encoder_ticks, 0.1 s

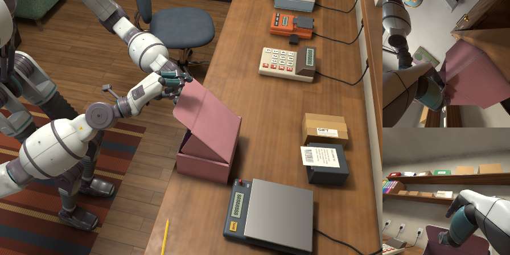R joints 21 33 -27 134 -23 -14 66, 576 -11 1030, 66 65 -38, 47 3 88, 29, tips 22 23 153, 22 91 155, 8 54 93. L joints 23 37 -32 112 -5 20 -58, 634 71 902, 95 -19 26, 22 97 -11, 0, tips 19 -48 153, 25 -66 154, 9 -56 79. Torso joints 477. Base. Camera 835 -764 1743, -19 63 -75, 96 29 0
2285,2421,1739,3568,1786,1893,2802,29,22,23,153,22,91,155,8,54,93,2305,2470,1685,3318,1995,2280,1392,0,19,-48,153,25,-66,154,9,-56,79,477,0,0,2048

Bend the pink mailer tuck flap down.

2250,2363,1778,3521,1738,2002,2784,23,21,27,153,22,88,155,9,54,93,2306,2470,1685,3317,1995,2280,1392,0,21,-56,150,27,-57,151,9,-56,80,477,0,0,2048
